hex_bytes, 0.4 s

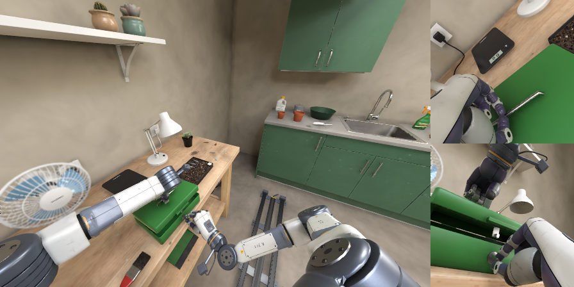R -121 602 380, -72 48 50, -20 -83 52, 0, tips 16 38 124, 16 53 125, 6 45 62, -10 43 56, -22 42 51. L -235 537 424, 0 100 0, 83 0 -56, 0, tips 18 -36 106, 19 -51 108, 7 -45 63, -10 -43 56, -22 -42 51. Base. Camera 635, 0 50 86, 100 0 0

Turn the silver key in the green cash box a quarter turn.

8047FE80080A8124B7FFF7EF804800800800800800800800800800800800800800800800800800800800FFF800800800800800800800800800800800800800800800800800800
